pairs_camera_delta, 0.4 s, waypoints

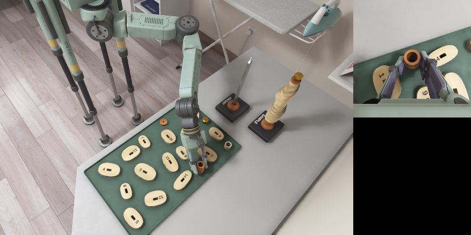R 90 192 962, 22 93 31, -93 29 -24, 35. Base. Camera 937, 4 -56 -83

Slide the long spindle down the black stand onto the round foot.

position x=+2 y=-14 z=-17 grip=-10 | base forward=+0 left=+0 turn_left=+0.0
